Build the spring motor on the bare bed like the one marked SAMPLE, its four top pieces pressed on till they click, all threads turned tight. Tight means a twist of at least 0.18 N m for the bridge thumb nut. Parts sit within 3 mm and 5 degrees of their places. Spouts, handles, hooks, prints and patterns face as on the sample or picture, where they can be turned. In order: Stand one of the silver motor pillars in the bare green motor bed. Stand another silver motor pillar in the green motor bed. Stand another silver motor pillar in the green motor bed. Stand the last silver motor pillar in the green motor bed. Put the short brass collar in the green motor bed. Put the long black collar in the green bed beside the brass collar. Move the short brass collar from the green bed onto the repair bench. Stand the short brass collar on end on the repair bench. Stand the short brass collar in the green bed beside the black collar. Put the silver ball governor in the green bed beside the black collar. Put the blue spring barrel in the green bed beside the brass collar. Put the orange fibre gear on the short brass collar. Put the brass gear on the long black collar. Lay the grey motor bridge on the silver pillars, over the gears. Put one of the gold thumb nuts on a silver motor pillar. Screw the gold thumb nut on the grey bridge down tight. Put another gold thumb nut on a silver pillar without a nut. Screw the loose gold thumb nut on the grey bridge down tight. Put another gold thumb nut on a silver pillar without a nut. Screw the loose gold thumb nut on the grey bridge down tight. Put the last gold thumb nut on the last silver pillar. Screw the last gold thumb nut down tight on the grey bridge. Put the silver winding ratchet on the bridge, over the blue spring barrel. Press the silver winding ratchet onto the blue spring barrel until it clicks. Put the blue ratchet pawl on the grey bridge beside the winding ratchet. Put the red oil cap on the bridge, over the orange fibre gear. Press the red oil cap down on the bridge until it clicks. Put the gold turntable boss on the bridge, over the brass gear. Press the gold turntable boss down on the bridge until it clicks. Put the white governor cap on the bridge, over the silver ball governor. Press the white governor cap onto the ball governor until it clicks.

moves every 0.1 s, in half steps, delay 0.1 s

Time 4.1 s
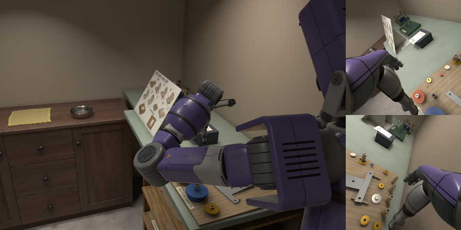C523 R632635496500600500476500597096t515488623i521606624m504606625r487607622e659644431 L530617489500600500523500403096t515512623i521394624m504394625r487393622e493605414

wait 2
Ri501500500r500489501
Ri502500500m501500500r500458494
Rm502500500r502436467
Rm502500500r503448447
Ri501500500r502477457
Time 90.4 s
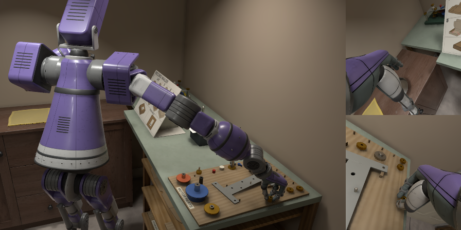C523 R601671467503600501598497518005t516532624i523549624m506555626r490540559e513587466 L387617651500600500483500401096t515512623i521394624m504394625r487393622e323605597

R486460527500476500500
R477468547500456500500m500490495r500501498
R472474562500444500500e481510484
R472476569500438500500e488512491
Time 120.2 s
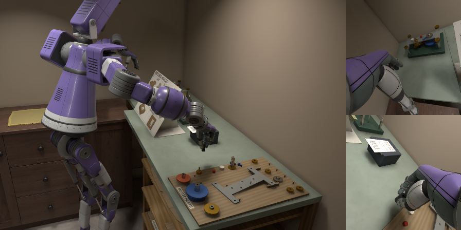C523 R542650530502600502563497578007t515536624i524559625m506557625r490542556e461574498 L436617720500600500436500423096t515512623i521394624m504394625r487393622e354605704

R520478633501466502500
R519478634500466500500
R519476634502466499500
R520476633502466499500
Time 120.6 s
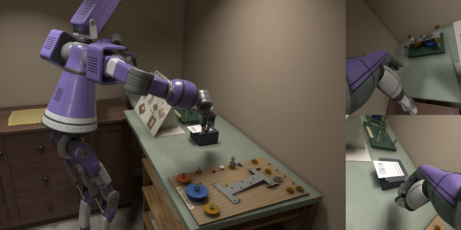C523 R546646557501600503542497591007t515536624i524559625m506557625r490543555e474573505 L436617720500600500436500423096t515512623i521394624m504394625r487393622e354605704

R519478631500466500500
R519478634500464500500
R519478631500466500500
R519476631502466499500
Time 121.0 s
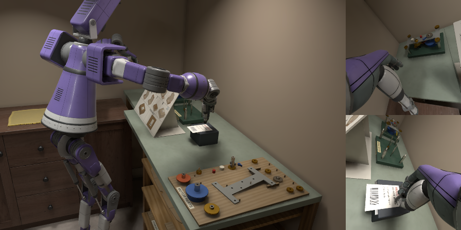C523 R549642581500600503521497598007t515536624i524559625m506557625r490543555e490575517 L436617720500600500436500423096t515512623i521394624m504394625r487393622e354605704

R518482618502470499500t499510497
R512500584500480500500
R508516547500488500500
R502518515
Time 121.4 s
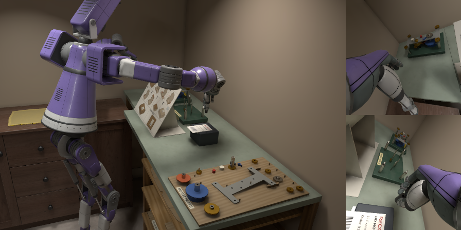C523 R553638608499600504498496600007t515536624i524559625m506557625r490543555e502577535 L436617720500600500436500423096t515512623i521394624m504394625r487393622e354605704

R499508503
hold
hold
B500500501
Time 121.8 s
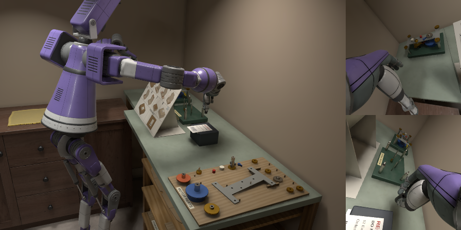C523 R553640610499600504495496600007t515536624i524559625m506557625r490543555e503578538 L436617720500600500436500423096t515512623i521394624m504394625r487393622e354605704

B500500509
B500500525
B500501543
B501501557
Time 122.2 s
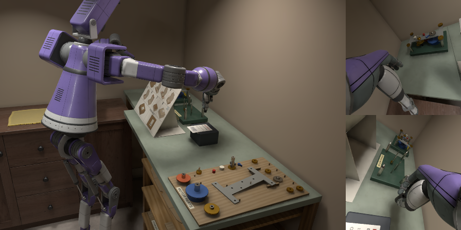C523 R552640617499600504491496600007t515536624i524559625m506557625r490543555e505578541 L431617721500600500440500420096t515512623i521394624m504394625r487393622e351605703

B501501565
B501501569
B500501567
B500501560
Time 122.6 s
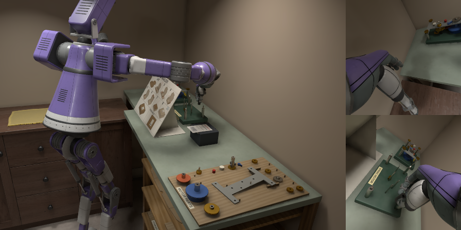C523 R546640643499600504475496597007t515536624i524559625m506557625r490543555e513578562 L410617727500600500454500411096t515512623i521394624m504394625r487393622e332605695

B500501547
B501500531
hold
hold
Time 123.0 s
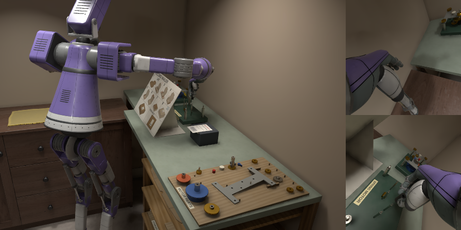C523 R538640665498600503462496592007t515536624i524559625m506557625r490543555e516578580 L391617728500600500466500406096t515512623i521394624m504394625r487393622e319605686

hold
hold
hold
hold
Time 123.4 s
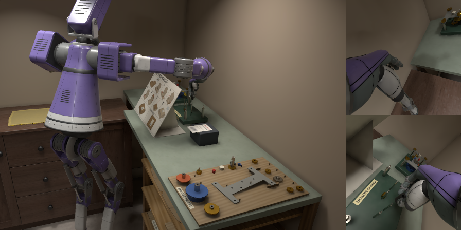C523 R538640665498600504462496592007t515536624i524559625m506557625r490543555e516578580 L391617728500600500467500406096t515512623i521394624m504394625r487393622e319605686

hold
hold
R501508494
R501514490500498500500
R502516492
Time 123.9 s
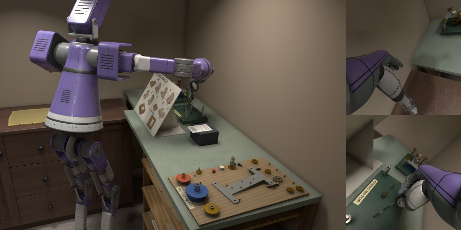C523 R538641665498600503461496592007t515536624i524559625m506557625r490543555e516578580 L391617728500600500467500406096t515512623i521394624m504394625r487393622e319605686

R501510497
R498506501
hold
hold
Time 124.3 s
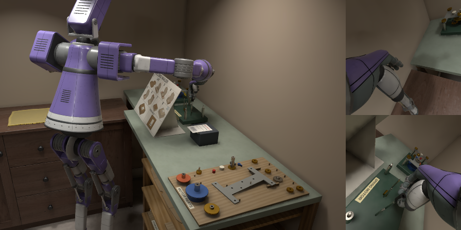C523 R538643664498600504461496592007t515536624i524559625m506557625r490543555e516578580 L391617728500600500467500406096t515512623i521394624m504394625r487393622e319605686

hold
R500504500
R500508500499500498500
R499510498
R500510500499500498500
R500512500
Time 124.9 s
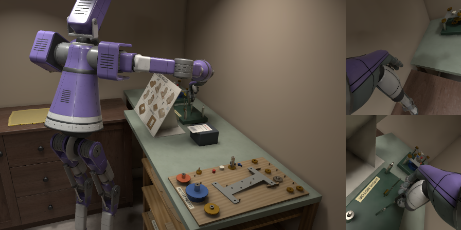C523 R538644664499600503461497592007t515536624i524559625m506557625r490543555e516579580 L391617728500600500467500406096t515512623i521394624m504394625r487393622e319605686

R500512500
R500512500
R500512500
R500514500
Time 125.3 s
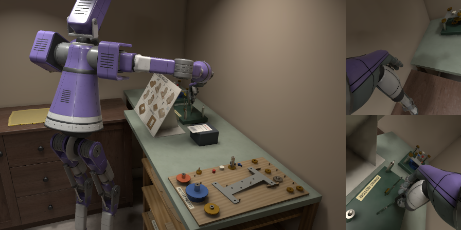C523 R538647664499600503461497592007t515536624i524559625m506557625r490543555e516579581 L391617728500600500467500406096t515512623i521394624m504394625r487393622e319605686

R502510499
R502506499
hold
hold
